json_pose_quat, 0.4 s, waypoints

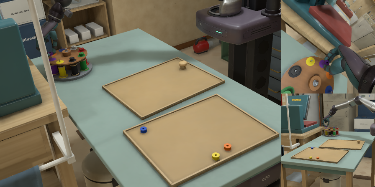R 745 -323 897, 0 0 -100, 100 8 0, 14, tips 15 31 124, 23 60 125, 6 60 125, -10 42 56, -22 42 51. Base. Camera 1058 1156 1501, -38 -77 -51, -87 49 -10
{"arm": {"position": [0.745, -0.323, 0.897], "rotation": [0.001, 0.678, 0.735, 0.000], "gripper": 0.014, "thumb": [0.015, 0.031, 0.124], "index": [0.023, 0.060, 0.125], "middle": [0.006, 0.060, 0.125], "ring": [-0.010, 0.042, 0.056], "little": [-0.022, 0.042, 0.051]}, "base": [0.000, 0.000, 0.000]}

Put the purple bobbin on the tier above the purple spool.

{"arm": {"position": [0.746, -0.320, 0.896], "gripper": 0.000, "thumb": [0.016, 0.042, 0.121], "index": [0.023, 0.054, 0.123], "middle": [0.005, 0.055, 0.123], "ring": [-0.010, 0.041, 0.057], "little": [-0.021, 0.041, 0.052]}}
